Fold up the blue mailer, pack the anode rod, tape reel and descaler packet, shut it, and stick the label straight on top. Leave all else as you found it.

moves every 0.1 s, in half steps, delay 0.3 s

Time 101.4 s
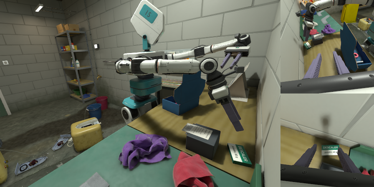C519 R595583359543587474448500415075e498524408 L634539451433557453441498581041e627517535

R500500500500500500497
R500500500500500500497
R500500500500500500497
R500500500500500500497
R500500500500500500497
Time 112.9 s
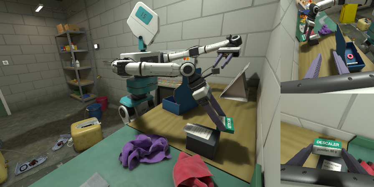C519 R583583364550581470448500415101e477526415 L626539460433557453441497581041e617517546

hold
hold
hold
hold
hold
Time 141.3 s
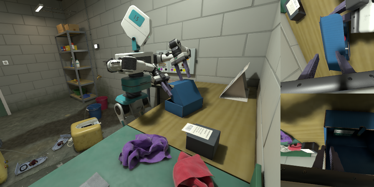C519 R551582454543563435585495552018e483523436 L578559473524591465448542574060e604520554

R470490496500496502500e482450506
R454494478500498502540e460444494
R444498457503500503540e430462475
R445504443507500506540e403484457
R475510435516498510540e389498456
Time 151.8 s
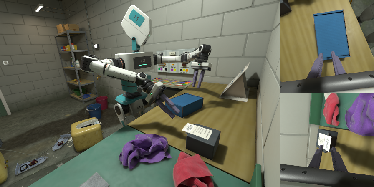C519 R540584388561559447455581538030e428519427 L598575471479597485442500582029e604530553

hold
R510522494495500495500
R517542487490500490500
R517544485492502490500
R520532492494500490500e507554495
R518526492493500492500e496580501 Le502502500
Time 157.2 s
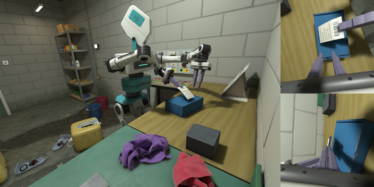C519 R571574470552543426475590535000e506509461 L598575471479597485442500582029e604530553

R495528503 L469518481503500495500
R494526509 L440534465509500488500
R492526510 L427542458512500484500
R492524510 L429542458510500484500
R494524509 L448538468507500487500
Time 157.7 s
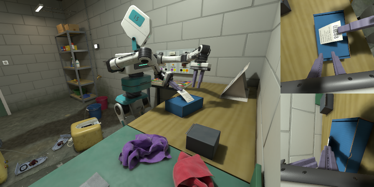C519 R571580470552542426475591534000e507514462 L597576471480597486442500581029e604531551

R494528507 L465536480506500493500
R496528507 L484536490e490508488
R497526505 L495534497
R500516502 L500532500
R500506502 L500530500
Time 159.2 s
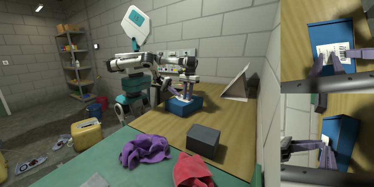C519 R568592473552542426475591534000e510521465 L578594460494600494442501582029e595535537

R500498500502500500500
R492496510511500506500
R482492519519500514500
R471482502519500514500
R464472476518500512528 L500512502
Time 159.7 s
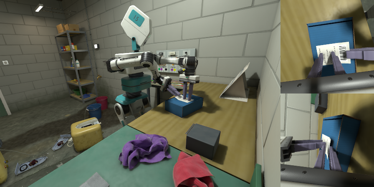C519 R568591473552542426476591535012e510521465 L578594460494600494442501582029e595535537

R457468452516498510500 L499498504
R452466439515496507500 L494484509
R446470437518492504500 L482480525
R442474438522488501500 L474488537
R440478438525486499500 L474502535
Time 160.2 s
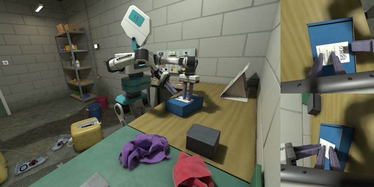C519 R559585470547560435465580549013e499513452 L578594460493600495442501582030e595535537

R440480438524486501500 L480512528
R440480438522488501500 L488520516
R445480443521488498500 L497526505
R467488464515492499500e395510496 L500518500
R488498487e467498503
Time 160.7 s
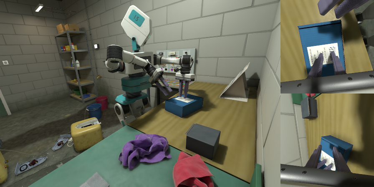C519 R545579455552571453458569559040e460508430 L573592467493600494442500582029e599536543

hold
hold
L500514500502500500500
hold
hold
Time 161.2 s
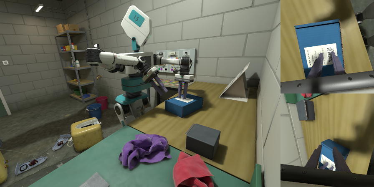C519 R536575446556576467454561564040e436510428 L572595468493600494442501582029e599537543

hold
hold
R502502498
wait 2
L500486500e500484498
L503460503502500502521
L521438515499500504500
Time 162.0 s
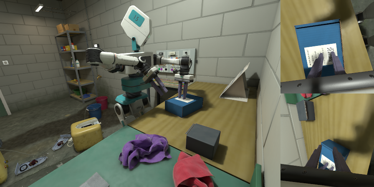C519 R536575446555576467454561564040e437510428 L572595468494600494442501581029e599537543

L541434529497500505500
L557434539497500505500
L564436544496500507500
L566436547496500507500
L562440544497500505500
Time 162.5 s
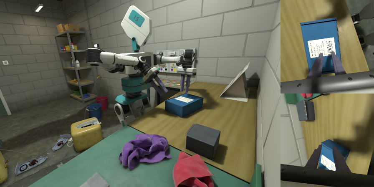C519 R536575446555576467454561564040e437510428 L578582473491599493442500581035e602532547

L539464527497500503500
hold
hold
hold
L500500500
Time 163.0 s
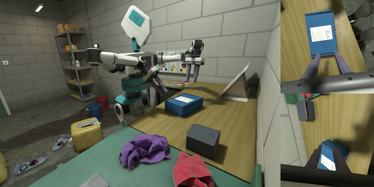C519 R536575446555576467454561564040e437510428 L592568483486598490442500581050e607527560

hold
hold
hold
hold
hold
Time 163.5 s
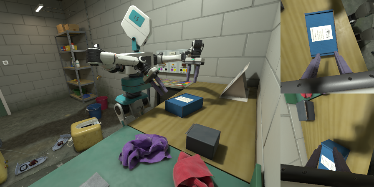C519 R536575446555576467454561564040e437510428 L592568483486598490442500581050e607527560

hold
hold
hold
hold
hold
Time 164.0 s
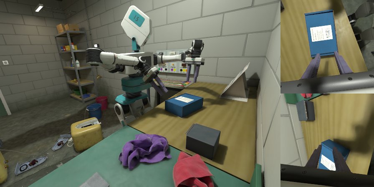C519 R536575446555576467454561564040e437510428 L592568483486598490442500581050e607527560

done
